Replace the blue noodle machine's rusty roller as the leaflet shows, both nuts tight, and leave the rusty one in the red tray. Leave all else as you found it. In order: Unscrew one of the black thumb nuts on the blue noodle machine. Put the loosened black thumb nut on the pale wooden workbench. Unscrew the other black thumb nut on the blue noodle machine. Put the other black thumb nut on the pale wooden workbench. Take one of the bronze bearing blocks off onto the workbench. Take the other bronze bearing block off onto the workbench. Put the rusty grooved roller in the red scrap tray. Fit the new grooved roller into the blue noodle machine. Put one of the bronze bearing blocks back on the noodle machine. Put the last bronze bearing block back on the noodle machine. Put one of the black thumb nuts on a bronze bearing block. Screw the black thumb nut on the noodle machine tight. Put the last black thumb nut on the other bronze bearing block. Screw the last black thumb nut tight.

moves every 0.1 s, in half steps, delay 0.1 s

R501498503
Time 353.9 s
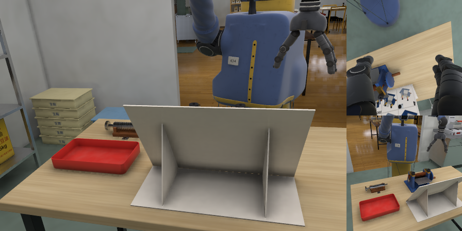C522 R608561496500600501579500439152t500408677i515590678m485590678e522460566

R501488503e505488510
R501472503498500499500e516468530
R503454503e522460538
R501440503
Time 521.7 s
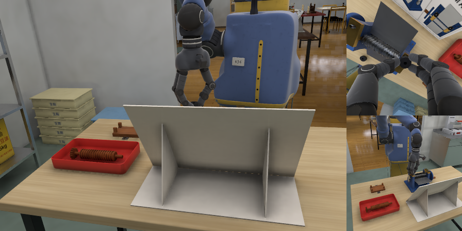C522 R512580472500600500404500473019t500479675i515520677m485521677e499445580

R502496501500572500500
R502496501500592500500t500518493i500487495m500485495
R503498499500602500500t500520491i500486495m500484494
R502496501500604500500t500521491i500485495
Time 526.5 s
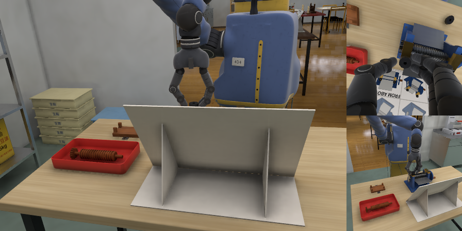C522 R511580472500600501600500503036t500470677i515528678m485528678e470467574

R504496499497402501500
R504498499500400500500e527474506
R504498501500400500500
R504496499499400502500e532474506
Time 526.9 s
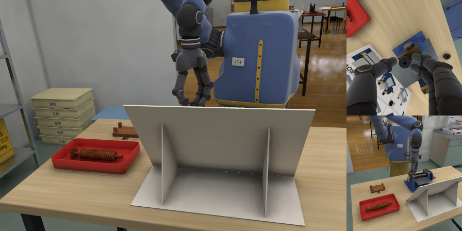C522 R511580472500600500570499572036t500470677i515528678m485528678e476461576

R504496499499400502500
R504496499500400500500e536474507
R504496501498400499500
R503496503498398499500
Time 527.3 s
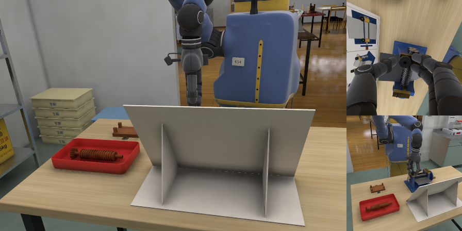C522 R512580472500600500500500600036t500470677i515528678m485528678e485454577

R504498501499396502500e543476503
R504498501499396502500
R506496502500396500500
R503496503500398500500
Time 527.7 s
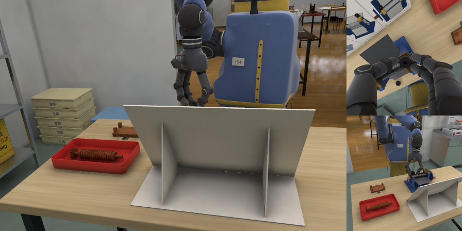C522 R512580472500600500428500569036t500470677i515528678m485528678e494448579

R501498503499404502500e521492500
R503498503500408500500e501500498
R501496503500408500500e494504498
R501496503500410500500e494504498
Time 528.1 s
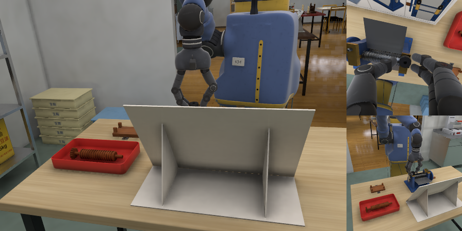C522 R512580473500600500401500511036t500470677i515528678m485528678e500446580

R503496503500436500500
R504496501500474500500
hold
hold
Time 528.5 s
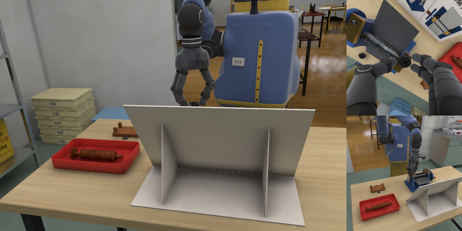C522 R512580473500600500406500465036t500470677i515528678m485528678e500445580

Rt500502500i500498500m500498500
Rt500505500i500495500m500495500
Rm500495500
Rt500505500i500495500m500495500
Rt500505500i500495500m500495500
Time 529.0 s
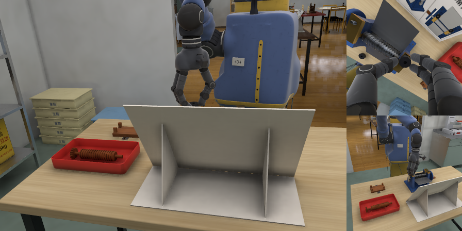C522 R512580473500600500406500465030t500473677i515525678m485525678e500445580

Rt500504499i500496499m500496499
Rt500511496i500491497m500492497
Rt500515493i500488495m500489495
Rt500513494i500490496m500491496e491506495
R502496501500516500500t500514495i500489497m500490497e467518492
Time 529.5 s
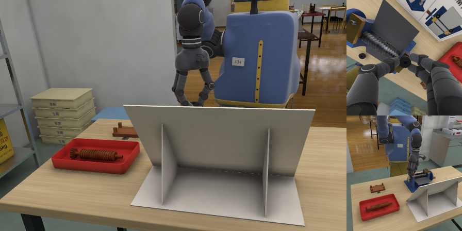C522 R512580473500600500406500465020t500478676i515521678m485520677e500445580

R502496501500540500500t500515495i500488497m500489497e441534488
R503496499500568500500t500517494i500486496m500487496
R503498499500592500500t500518493i500486495
R503498499500602500500t500519492i500486495
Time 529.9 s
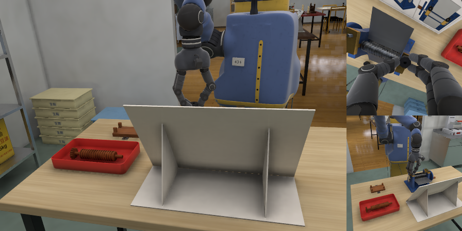C522 R512580473500600500401501486019t500478676i515521678m485519677e490450579

R502498501500600500500
R502498501500600500500t500516493i500488495m500489496
R500498500500600500500t500515494i500489496
R500498500500600500500m500490496
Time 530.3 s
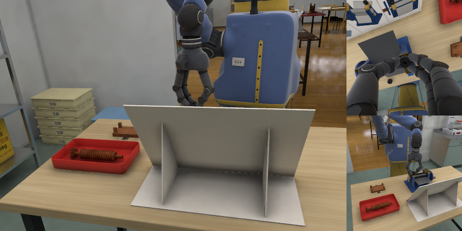C522 R512580472500600500425500566019t500478676i515520678m485519677e481457577

R502498501501600498500e469532484
R501498503501600498500
R499498502502598501500m500490497
R501498503502600501500
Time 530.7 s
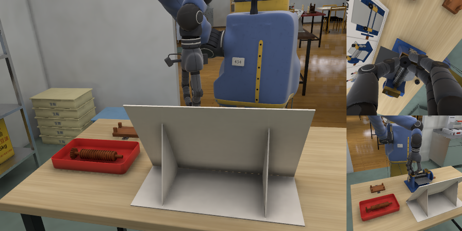C522 R512580472501600499493501600019t500478676i515520677m485519677e473464575

R501498503500600500500e477530487
R501498503500598500500
R501498504500596500500
R501498504500596500500e480528490
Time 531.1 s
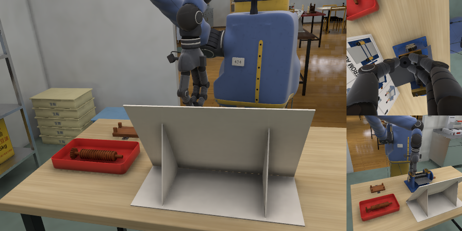C522 R511580472500600500564500577019t500478676i515520677m485519678e467470573

R501500504500596500500
R503498505501596498500
R503498505501596498500e485526487
R503500505502594501500
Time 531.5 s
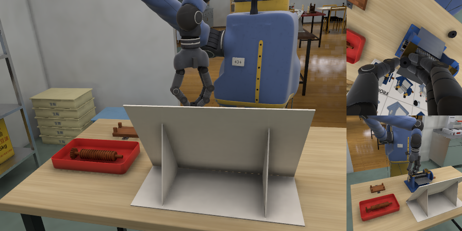C522 R511580472500600499599500513019t500478676i515520677m485519678e462477571

R505498504502596501500
R505500504500596500500e487526488
R505500504500592500500
R505498504500588500500e496512492
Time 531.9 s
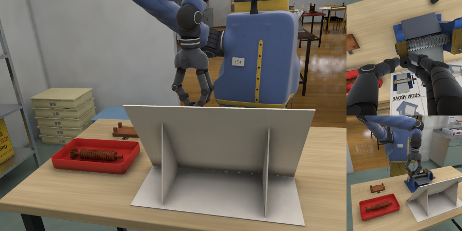C522 R511580473500600500582500443019t500479676i515521678m485520678e459481570

R503500503501586498500e508492500
R505500504501590498500
R506498502500594500500e495518490
R504500501500592500500e495516488
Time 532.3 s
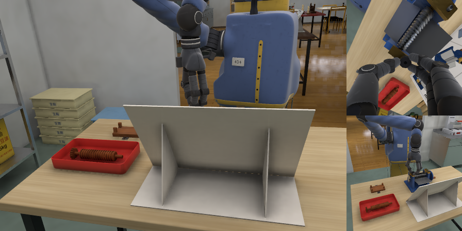C522 R511580473500600500536500407019t500479676i515521678m485520678e459482570

R504500501500588500500e498508493
R504498501501582498500
R504498501501554498500e497510495
hold
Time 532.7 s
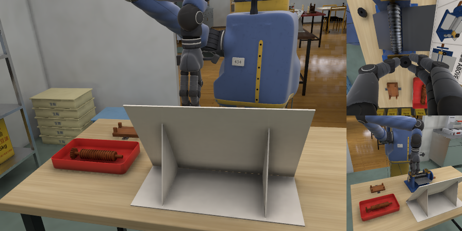C522 R512580473500600500468500405019t500479676i515521678m485520678e458484568

hold
hold
R502498501500496500500t500508497i500493498m500494498
R502498501500492500500t500501500i500499500m500499500e510484503
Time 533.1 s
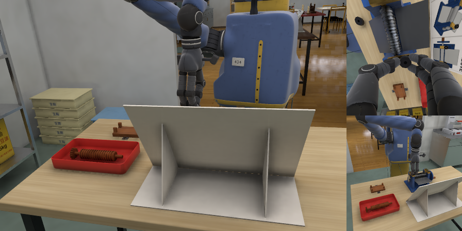C522 R512580473500600500453500412019t500479676i515521678m485520678e458484569

R502498501500476500500t500499500i500501500m500501500e513478504
R501500503499458502500t500498500i500503500m500503500
R501500503499436502500t500497500i500504500m500504500
R502498501500416500500t500494500i500506500m500507500
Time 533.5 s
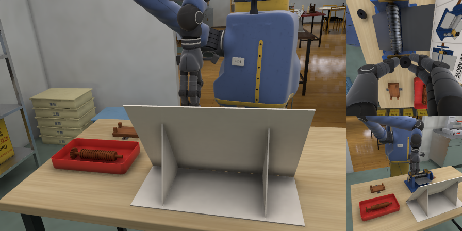C522 R512580473500600500470500405023t500477676i515523678m485521678e460480570

R502496501500406500500i500505500m500508500e513484504
R502496501499404502500i500503500
R502496501499404502500t500498500m500502500e517478505
R500498500500404500500
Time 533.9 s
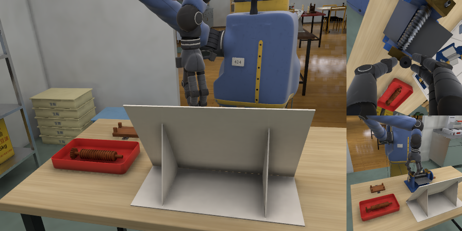C522 R511580473500600500538500407035t500471676i515528678m485529678e463476571

R500498500500402500500m500499500e517478505
R501496498500402500500
R503496499499402502500
R503498499499402502500e524476505
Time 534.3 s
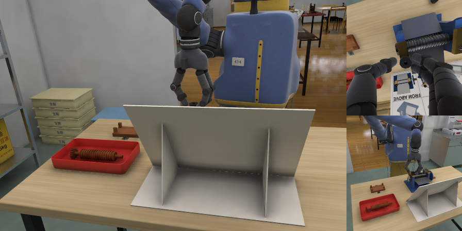C522 R511580473500600500591500458036t500470676i515529678m485529678e467471573

R503496499500404500500
R502496501500402500500e525474506
R502498501499404502500
R504498499497402501500
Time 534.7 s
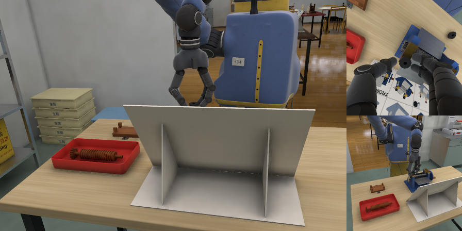C522 R511580472500600501595499532036t500470676i515529678m485529678e473464575

R504496499498400499500e529476507
R504496501500398500500
R506496502499400502500
R504498499499400502500e536474505
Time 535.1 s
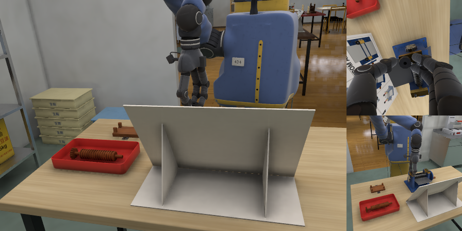C522 R511580472500600500545499589036t500470676i515529678m485529678e480458577

R503496499498398499500
R504496501500398500500
R503496503499400502500e542476505
R506498502497398501500
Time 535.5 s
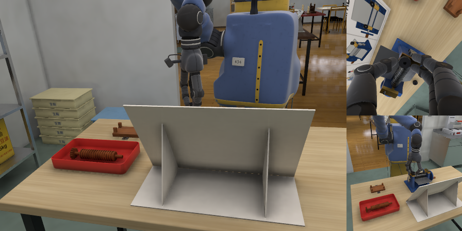C522 R511580472500600500478500598036t500470676i515529678m485529678e488452578

R506496502500398500500
R503496503500400500500
R501496503500404500500e521490500
R501498503500406500500e505498497
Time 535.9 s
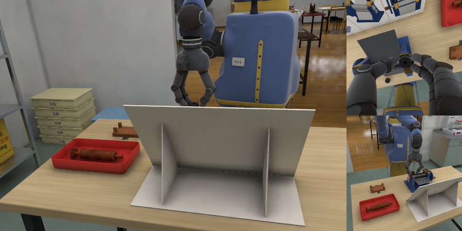C522 R512580472500600500411500545036t500470676i515529678m485529678e498446580

R501498503498408499500e497502497
R503498503499408502500e494504498
R504496501499434502500
R504496499500472500500
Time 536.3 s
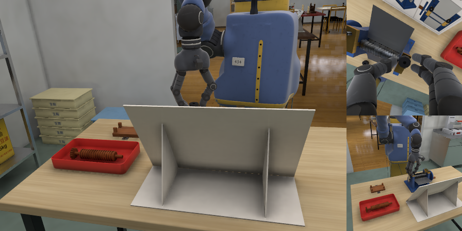C522 R512580473500600500403500475036t500470676i515529678m485529678e499446580

hold
R502498501500500500500
Ri500499500
Rt500504500i500495500m500496500
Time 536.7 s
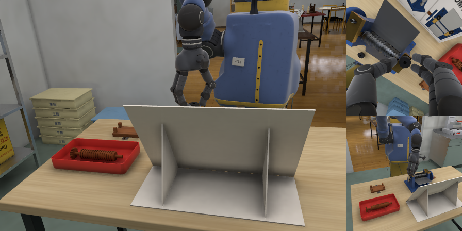C522 R512580473500600500407500463036t500470676i515529678m485529678e500445580

hold
Rt500504500i500495500m500496500
Rt500504500i500495500m500496500
Rt500504500i500496500m500496500
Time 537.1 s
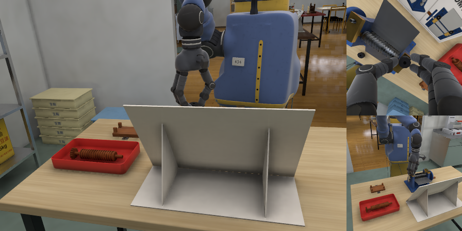C522 R512580473500600500407500463029t500473676i515525678m485525678e500445580

Rt500504500i500497500m500496500
Rt500505498i500496498m500497499
Rt500513495i500489496m500491497
Rt500520492i500484494m500486495
Rt500518492m500488495
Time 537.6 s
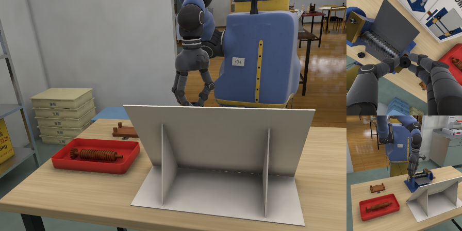C522 R512580473500600500407500463020t500478676i515520677m485520677e500445580

R502496501500514500500t500517494i500487496m500489497e471516493
R502496501500536500500t500515495i500489497m500491497e440534490
R500496500500564500500i500488496m500490497e435540486
R502496501500586500500
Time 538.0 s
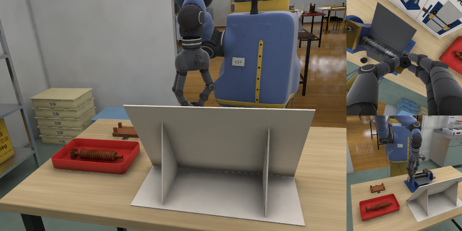C522 R512580472500600500403500475019t500478676i515519678m485520677e493449580

R502498501500598500500
R502498501500600500500t500516493
R502498501500600500500
R502498501500600500500t500514494i500490496m500492497e469530484
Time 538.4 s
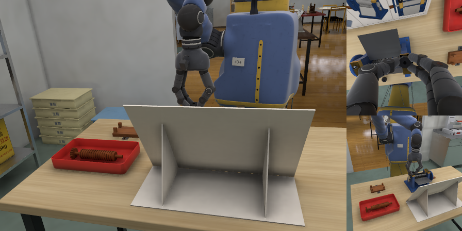C522 R512580472500600500411500545019t500478676i515519678m485519677e482456578

R500498500501602498500t500514495
R500498500501602498500t500515494i500489496m500491497
R500498500502600501500t500516494e474532483
R502498501502600501500
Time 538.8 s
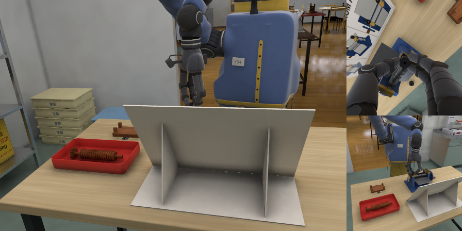C522 R511580472500600500477500597019t500478676i515519677m485519677e474463575

R501498503500598500500e474530488
R499498502500596500500m500490496
R499498502500596500500
R501498503500596500500e478530489
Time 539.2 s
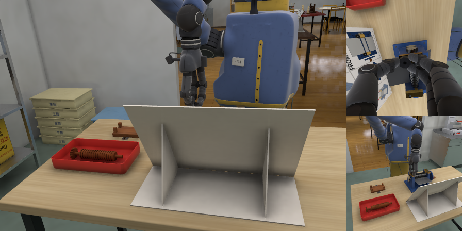C522 R511580472500600500551500586019t500478676i515519677m485520677e469469573

R501498503500596500500
R501498503500596500500e481528488
R501498503501596498500
R501498503501598498500e483528488
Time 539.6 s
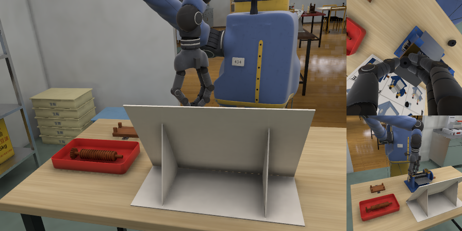C522 R511580472500600500596500530019t500479676i515519678m485520677e464474572

R503498503500598500500
R503498503502596501500
R503498503502596501500e489524488
R503498503500592500500
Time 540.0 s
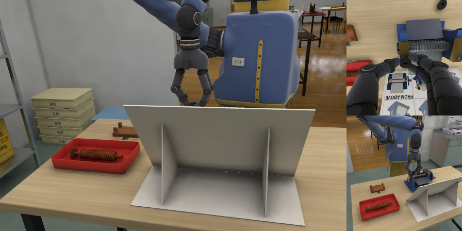C522 R511580473501600500590500456019t500479676i515520678m485520677e460480570

R503498503500588500500e490518493
R504498501500584500500e506494500
R504498501500586500500e508492500
R504498501500590500500
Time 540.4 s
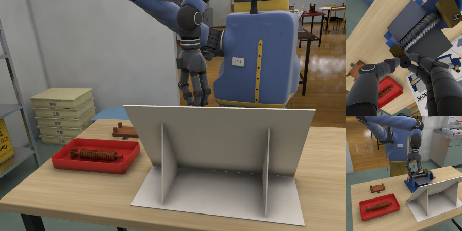C522 R511580473500600500550500413019t500479676i515520678m485520677e459482569

R502498501500590500500e490520491
R502498501500588500500e499506496
R502498501500588500500
R502498501500570500500e495512494
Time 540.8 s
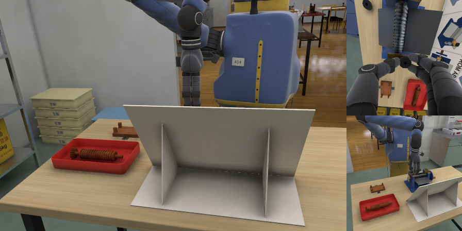C522 R512580473500600500483500401019t500479676i515520678m485520677e458483569

R502498501500534500500
hold
Ri500487495
hold
Rt500508497i500493498m500494498
R499498502500496500500t500501500i500499500m500499500e506490502
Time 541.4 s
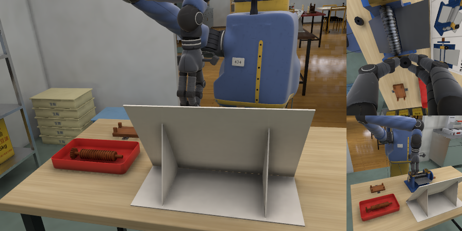C522 R512580473500600500453500412019t500479676i515520678m485520677e458485568

R499498502500486500500t500499500i500501500m500501500e515476507
R501498503499470502500t500498500i500503500m500503500
R501498503499448502500t500497500i500504500m500504500
R499498502500424500500t500495500i500506500m500507500
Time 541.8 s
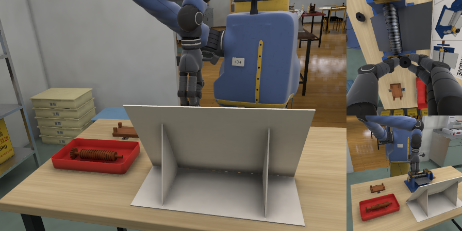C522 R512580473500600500463500407023t500477676i515522678m485521677e460481570

R502496501500410500500t500495500i500506500
R502496501499406502500i500504500m500504501
R502498501499404502500t500498500e515478505
R502498501500404500500
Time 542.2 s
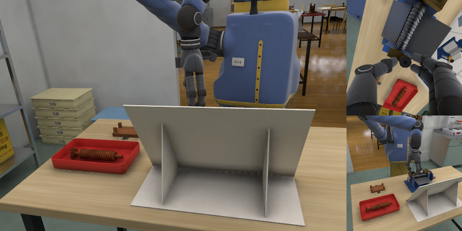C522 R511581473500600500527500404035t500471676i515528678m485528677e461478571

R502496501500406500500e517478505
R502496501499406502500
R503494499499404502500e522476505
R501496498500404500500
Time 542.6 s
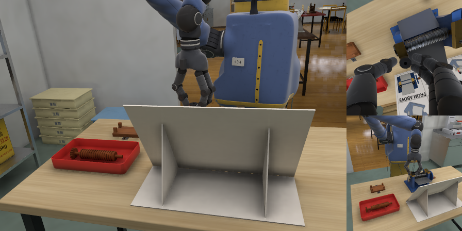C522 R511581473500600500579500439036t500470676i515529678m485529678e466472573

R503498499500402500500e524476505
R503498499499402502500
R504496499499402502500
R504496499500402500500e525476508
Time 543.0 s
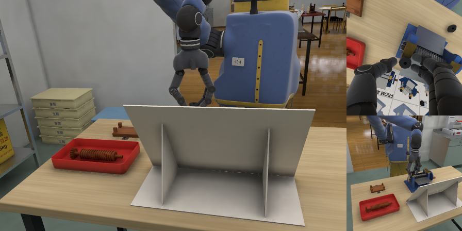C522 R511581472500600500598500519036t500470676i515529678m485529678e471466574

R502498501500402500500
R502496501498402499500e529474507
R504496499497402501500
R506496500497400501500
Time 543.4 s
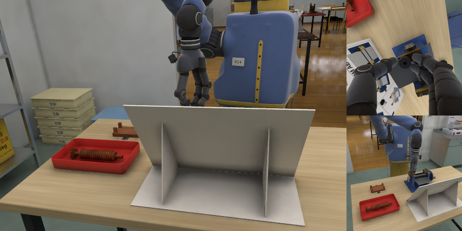C522 R511581472500600501558499582036t500470676i515529678m485529678e478459576

R504496501500400500500
R502496501500398500500e539474504
R504498501499398502500
R506496502497396501500
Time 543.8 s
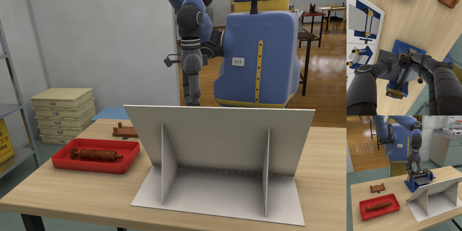C522 R511581472500600501484500599036t500470676i515529678m485529678e486453578

R504496501500396500500
R503496503500398500500e545478503
R503498503500402500500
R503496503497406501500e516492501
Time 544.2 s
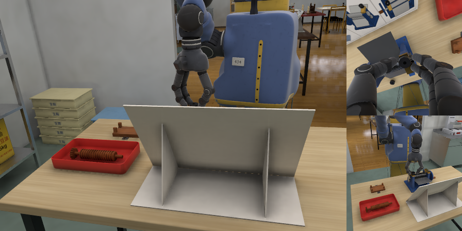C522 R512581472500600501418500557036t500470676i515529678m485529678e496447579

R503498503497406501500e497502497
R501498503500406500500e495506496
R502496501500432500500e497506495
R504496501500472500500
